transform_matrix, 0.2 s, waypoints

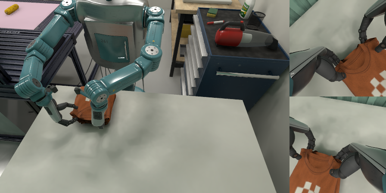R 593 -57 92, -59 46 -67, 77 7 -63, 39, tips 15 21 124, 21 73 125, 4 76 124. L 582 70 94, -61 -16 -77, -77 -7 63, 37, tips 15 -20 125, 21 -73 125, 4 -72 125. Base. Camera 968 343 751, -63 -11 -77, -18 98 1
right matrix: 0.246 0.773 -0.585 0.593 0.885 0.068 0.461 -0.057 0.396 -0.631 -0.667 0.092; gripper: 0.039; thumb: 0.015 0.021 0.124; index: 0.021 0.073 0.125; middle: 0.004 0.076 0.124
left matrix: 0.156 -0.774 -0.613 0.582 -0.984 -0.069 -0.163 0.070 0.084 0.629 -0.773 0.094; gripper: 0.037; thumb: 0.015 -0.020 0.125; index: 0.021 -0.073 0.125; middle: 0.004 -0.072 0.125
base: 0.000 0.000 0.000

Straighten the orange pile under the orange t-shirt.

right matrix: 0.246 0.772 -0.586 0.600 0.885 0.067 0.461 -0.056 0.395 -0.632 -0.666 0.090; gripper: 0.041; thumb: 0.015 0.020 0.124; middle: 0.003 0.082 0.126
left matrix: 0.154 -0.776 -0.611 0.589 -0.985 -0.069 -0.161 0.071 0.083 0.627 -0.775 0.093; thumb: 0.015 -0.021 0.125; middle: 0.004 -0.073 0.125
